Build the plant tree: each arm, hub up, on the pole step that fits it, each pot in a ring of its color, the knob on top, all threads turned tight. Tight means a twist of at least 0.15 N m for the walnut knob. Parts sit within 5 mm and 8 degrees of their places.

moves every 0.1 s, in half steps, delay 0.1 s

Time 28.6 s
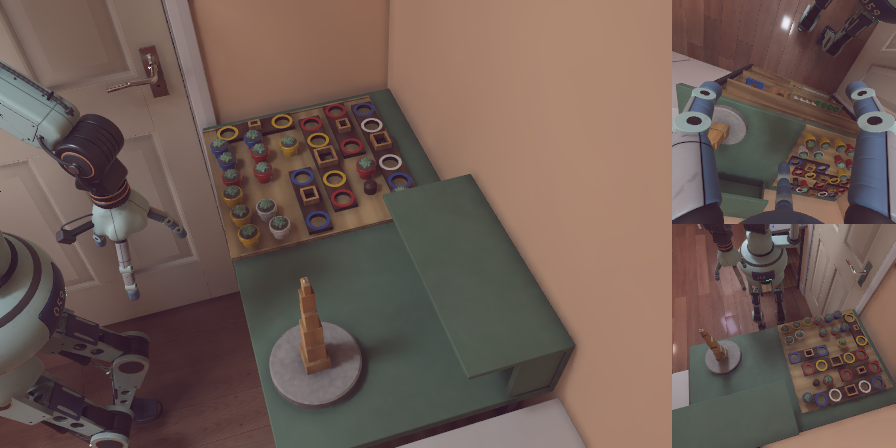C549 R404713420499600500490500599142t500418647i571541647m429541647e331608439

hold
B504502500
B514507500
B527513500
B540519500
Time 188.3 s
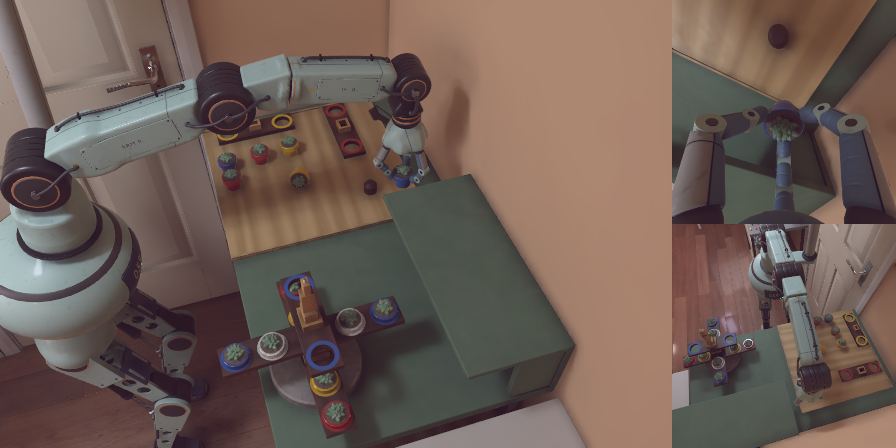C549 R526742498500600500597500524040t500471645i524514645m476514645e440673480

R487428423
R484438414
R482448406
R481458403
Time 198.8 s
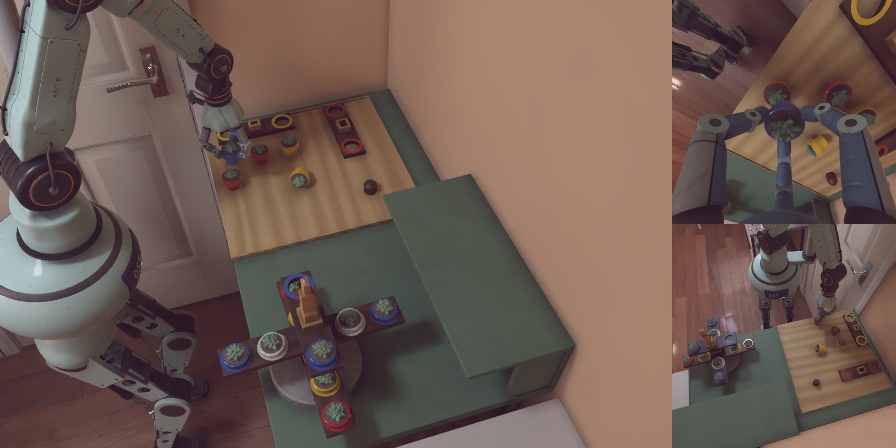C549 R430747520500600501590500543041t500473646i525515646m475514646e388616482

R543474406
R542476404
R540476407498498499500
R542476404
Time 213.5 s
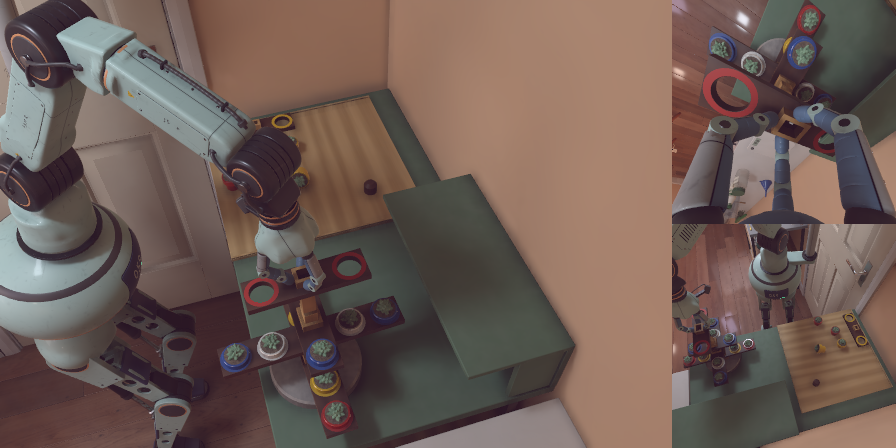C549 R475703400509600501595491530024t500484644i521509645m480509645e397621443

R498502499t500502499
R497514501
R497524501
R498524499
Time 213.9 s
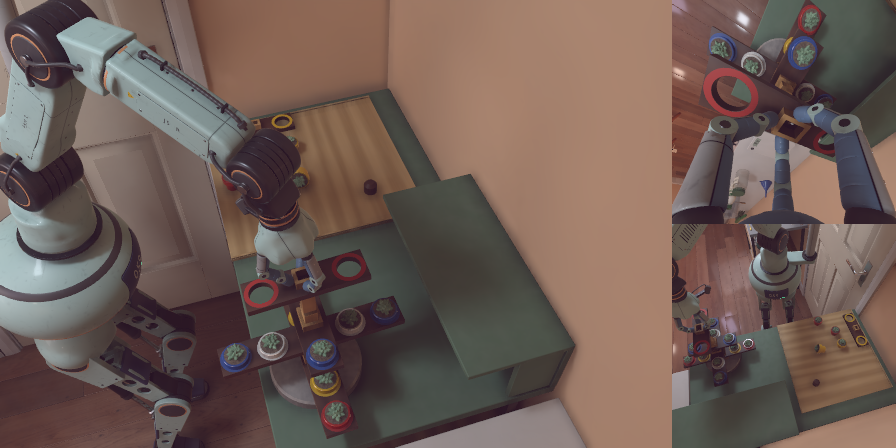C549 R475704400509600501595491530024t500484644i521509645m480509645e397621443

R498520499i479497490
R500516500m522497490
R500514500m522498490
R500508500t500501499
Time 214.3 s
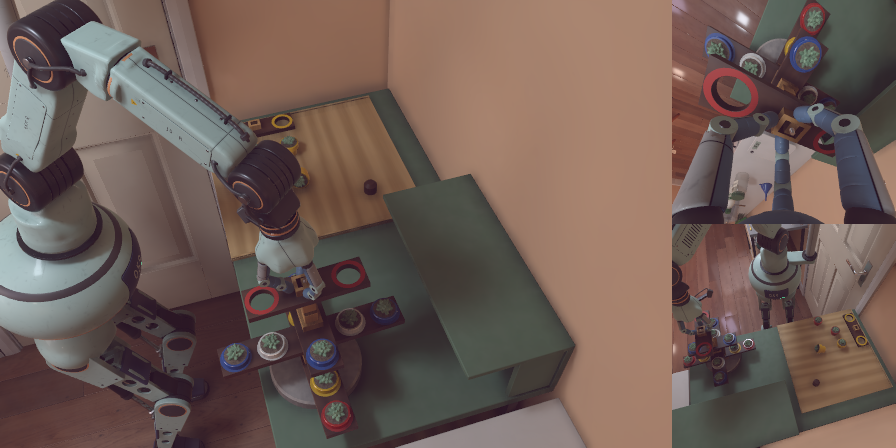C549 R475709400509600501595491530024t500484644i521509645m480509645e398621442

hold
Rt500501500
hold
hold
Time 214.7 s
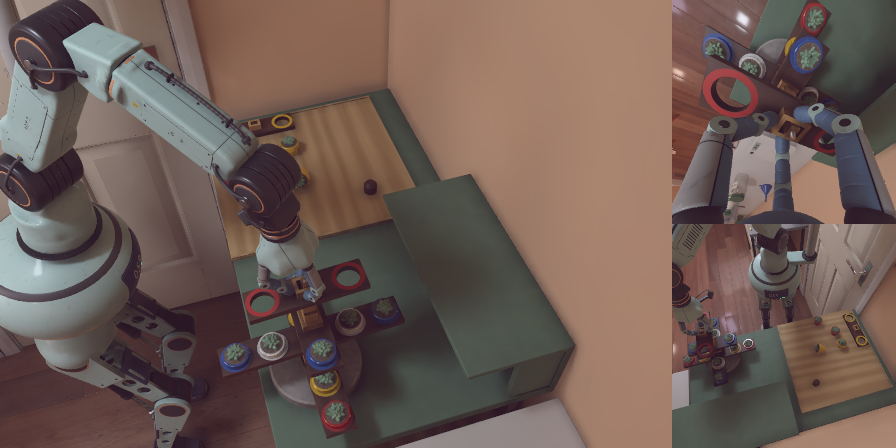C549 R475710400509600501595491530025t500484643i521509645m480509645e399622442

R500514500
R500530500
R500540500i478498490
R499542502t500501500
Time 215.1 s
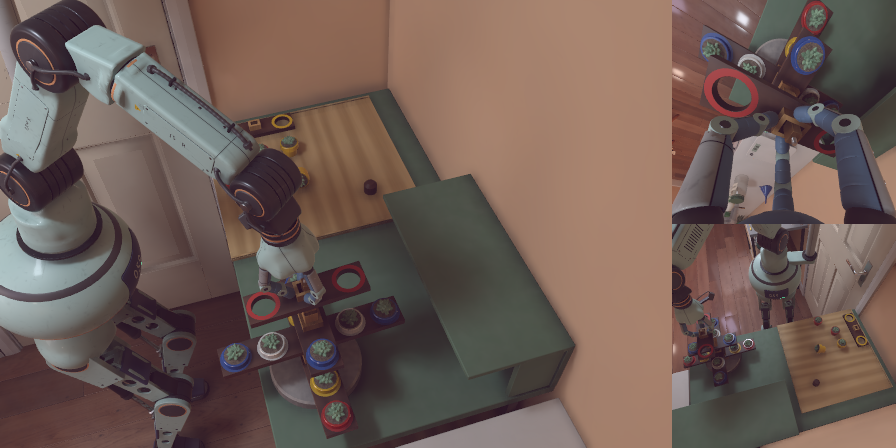C549 R475713400509600501595491530025t500484644i521509645m480509645e399622442

R499536502
R500524500i483498493m517498493
R500512500t500500499i494499498m506499498
R500504500t500499500i501500500m499500500
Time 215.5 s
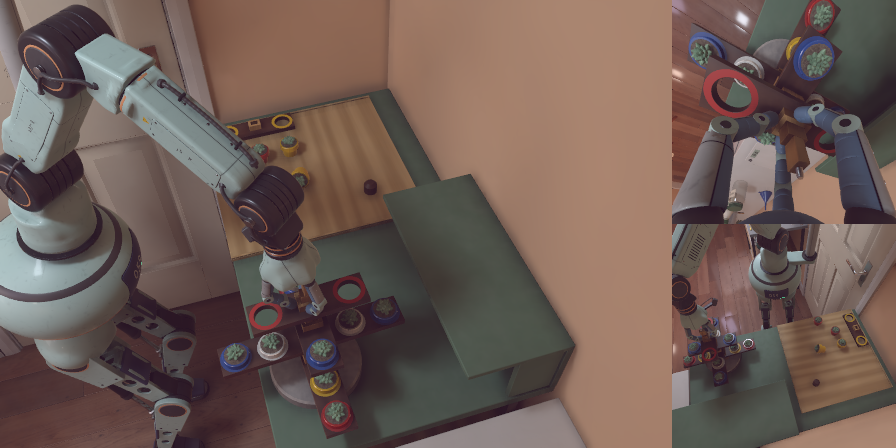C549 R475721400509600501595491530025t500484644i521510645m480509646e401624441

Rt500497500i503502500m498502500
Rt500495500i504503500m496503500
Rt500488501i507506500m493506500
Rt500489502i505505501
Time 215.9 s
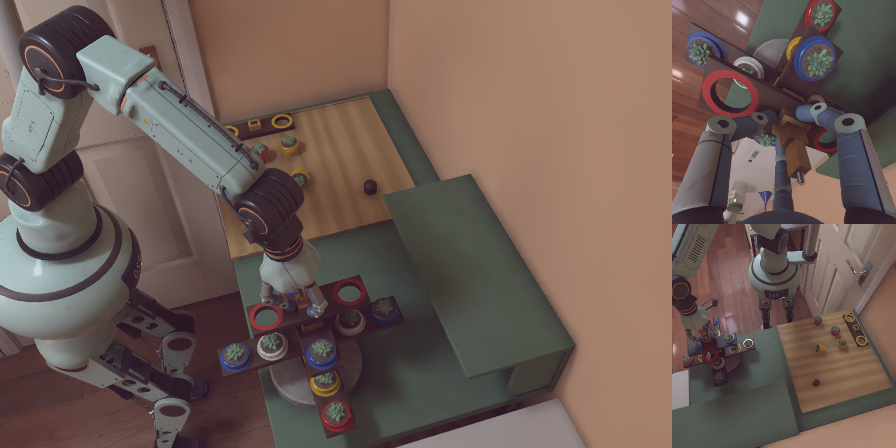C549 R475721400509600501595491530031t500481644i524511645m477511646e402624441

Rt500491502i502503501m497503501
Rt500494502
Rt500495502
Rt500495502
hold
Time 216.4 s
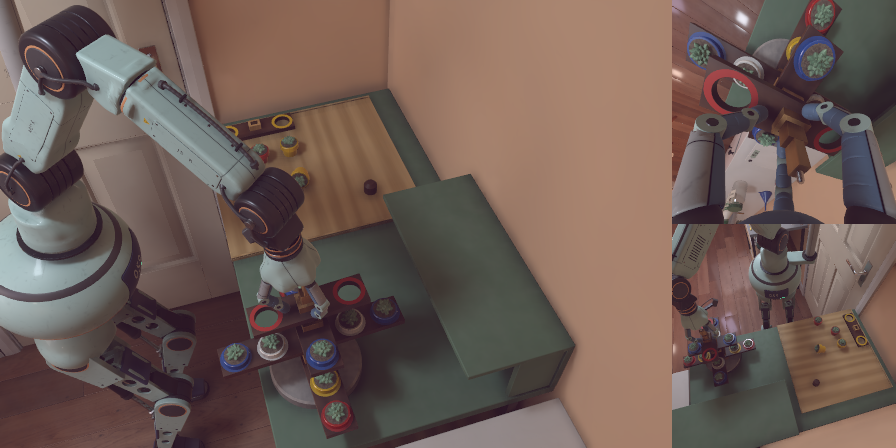C549 R475721400509600501595491530047t500470646i528516646m472515647e401624441

Rt500495501
Rt500495501
hold
R498500499t500496501
R498484499
R500462500
R500436500t500502500
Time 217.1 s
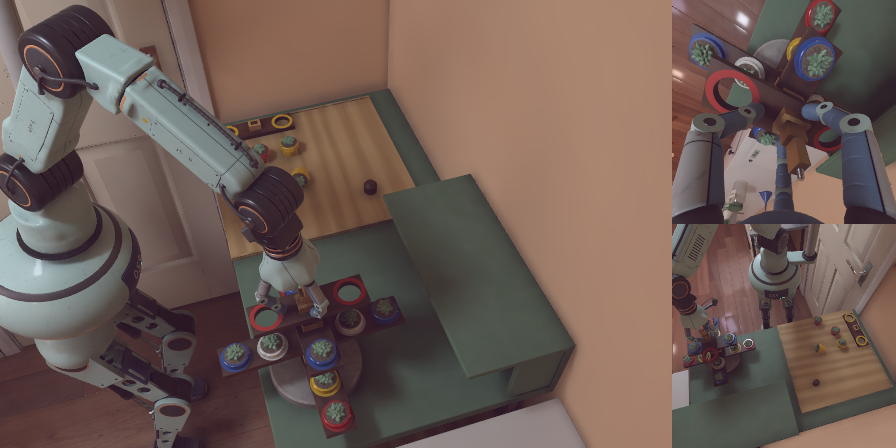C549 R475718400509600501595491530050t500465647i528516646m472515647e400623441

R499420502t500499499i503502500m497503500
R498422506
R495442516m497502500
R483470541
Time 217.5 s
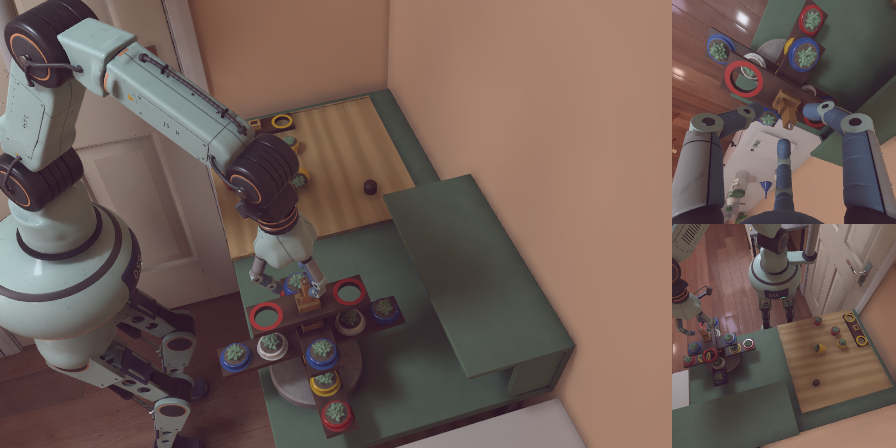C549 R474704400509600501595491530053t500465647i530517646m470517647e397620443

R472494567501502503500
R464512586501504503500
R462528594501506503500
R461536596501508503500
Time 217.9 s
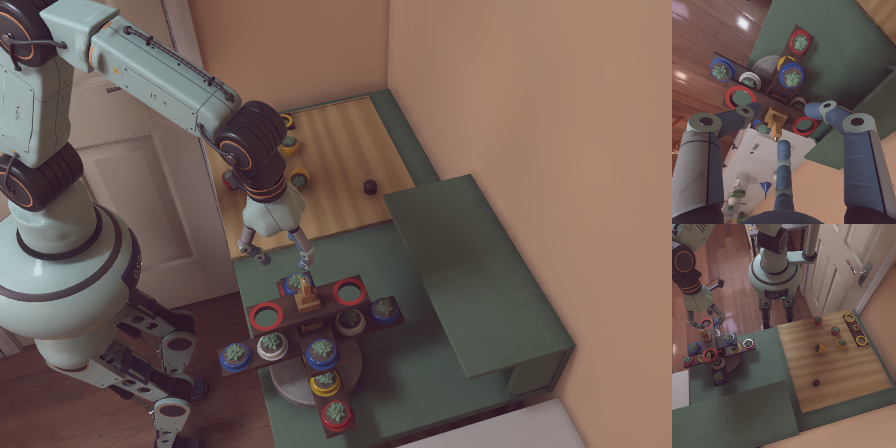C549 R468702416508600501596492528056t500464646i531518646m469518647e387614453

R460540593501506503500
R460542593502506504500
R463544592503506502500
R463546592502506501500
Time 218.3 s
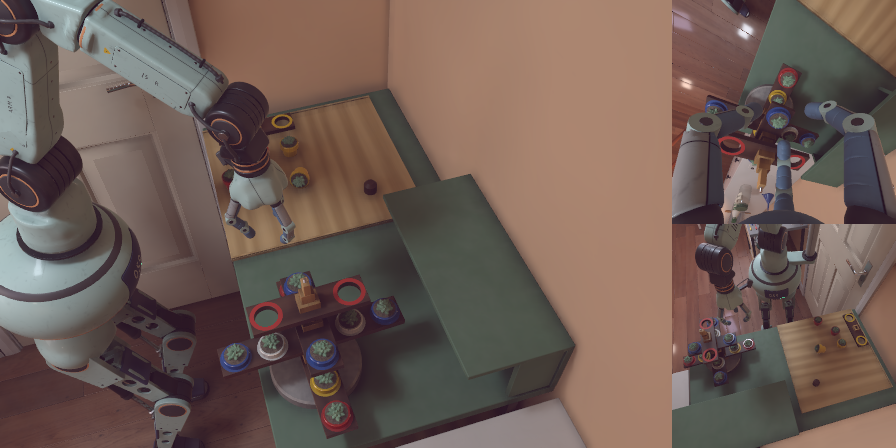C549 R460710434506600500597494524056t500464646i531518646m469518647e381611458

R461546591501506503500
R462546590502506504500
R463546588502506504500
R466548587502506501500
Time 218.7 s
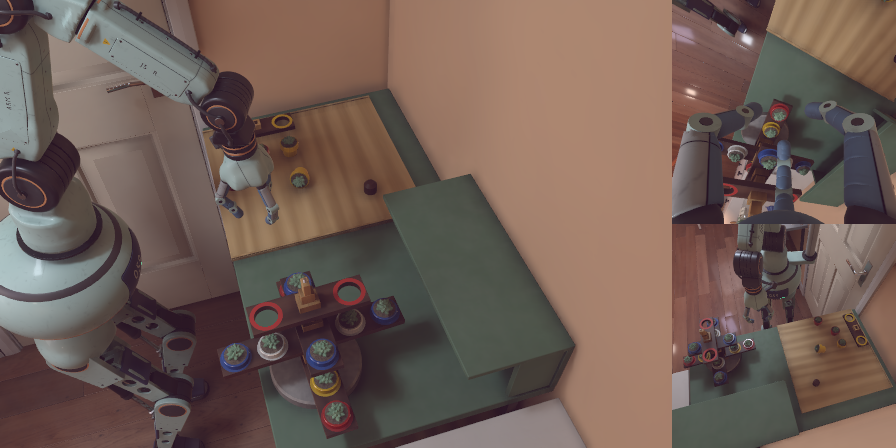C549 R451720454505600500598495519056t500464646i531518646m469518647e377610462

R464550591502506501500
R461550591502506504500
R464550591502508504500
R465550589503508502500
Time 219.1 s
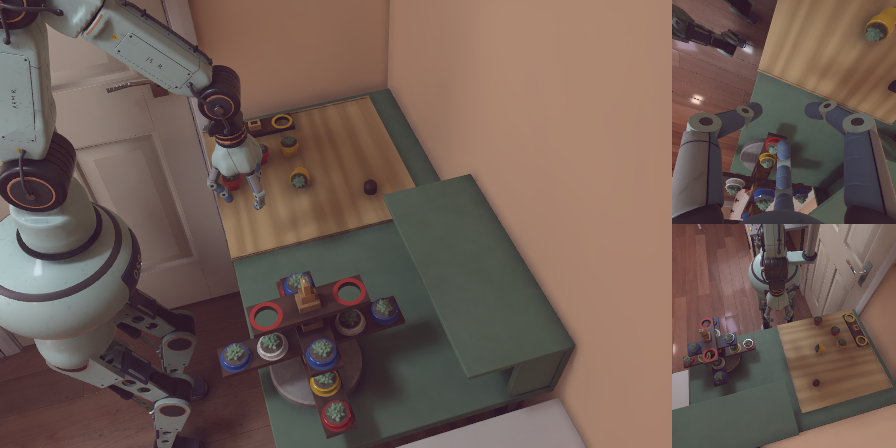C549 R443731473503600499599497514056t500464646i531518646m469518647e377610466

R465550589503506502500
R464550591502506504500
R466550592501506503500
R466550595502506501500
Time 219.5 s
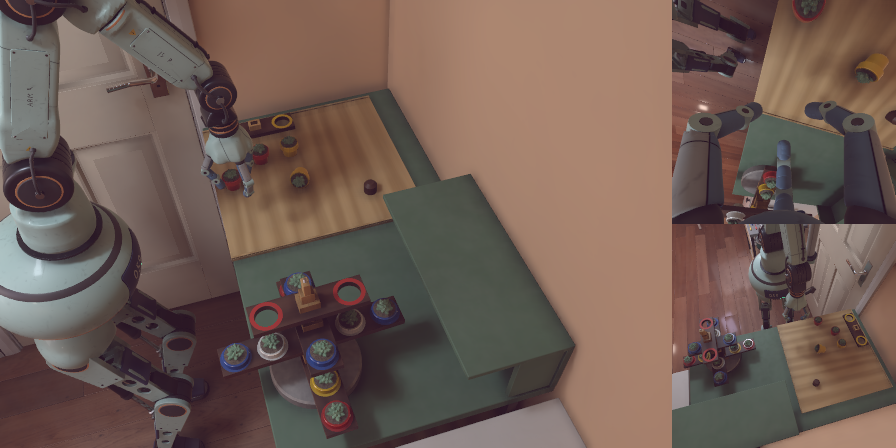C549 R435742492502600499600498509056t500464646i531518646m469518647e383613472

R468550591503506502500
R469548590503506502500
R473544584
R478534564
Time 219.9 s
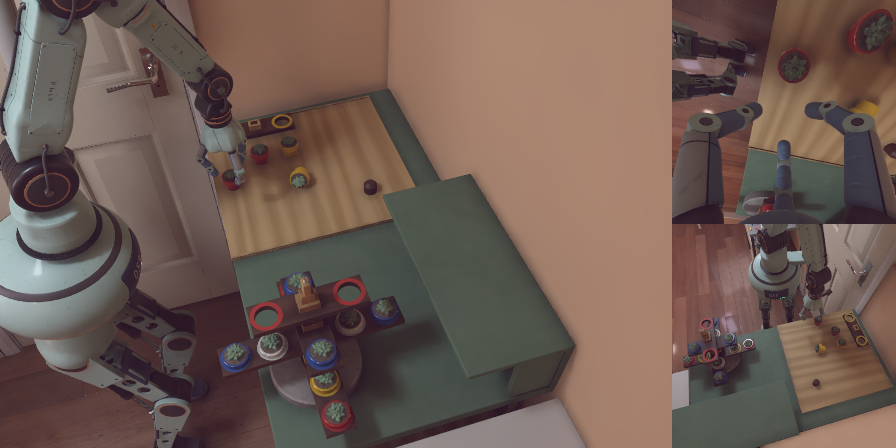C549 R428753512501600499600499504056t500464646i531518646m469518647e390617483

R486524545502500501500
R493512522
hold
hold
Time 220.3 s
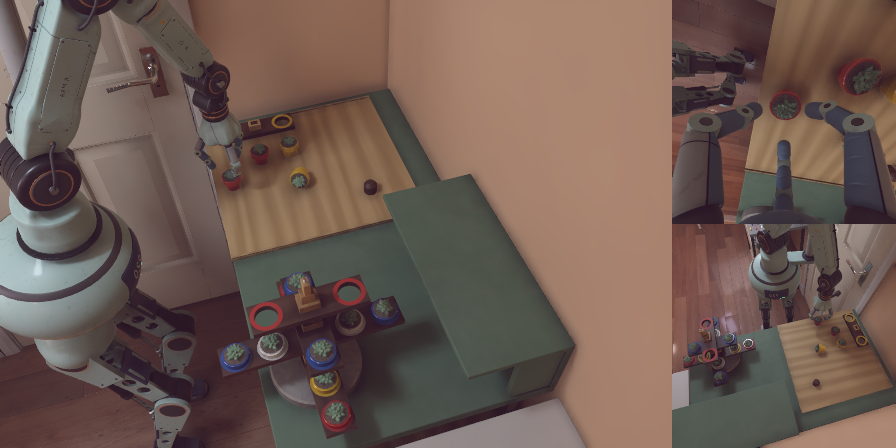C549 R424758523500600499600500504056t500464646i531518646m469518647e393621491

hold
hold
R502510501
R502522504
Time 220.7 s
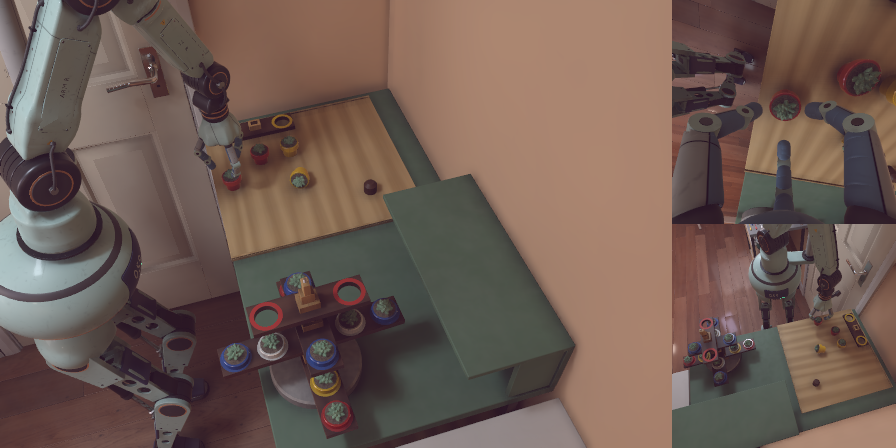C549 R424758523500600500600500504056t500464646i531518646m469518647e393621491

R502534504
R501542503t500505500i496498500m505497500
R500536500t500510500
R500526500t500507500i496498500m505497500
